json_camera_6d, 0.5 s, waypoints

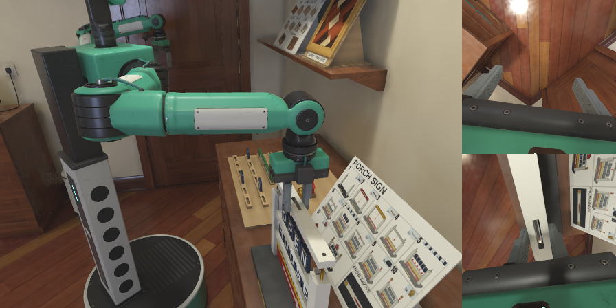R 143 109 664, 5 90 44, 99 -10 9, 29. L -363 -488 1638, 5 90 44, -67 -30 68, 110. Base. Camera 705, -5 -89 -44
{"right": {"position": [0.143, 0.109, 0.664], "rotation": [-0.124, -0.432, 0.893, 0.991, -0.099, 0.089], "gripper": 0.029}, "left": {"position": [-0.363, -0.488, 1.638], "rotation": [-0.743, 0.328, -0.583, -0.667, -0.300, 0.682], "gripper": 0.110}, "base": [0.000, 0.000, 0.000]}

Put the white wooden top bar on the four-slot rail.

{"right": {"position": [0.144, 0.119, 0.669], "rotation": [-0.124, -0.433, 0.893, 0.991, -0.099, 0.089], "gripper": 0.000}, "left": {"position": [-0.363, -0.488, 1.638], "rotation": [-0.743, 0.329, -0.583, -0.667, -0.300, 0.682], "gripper": 0.110}, "base": [0.000, 0.000, 0.000]}
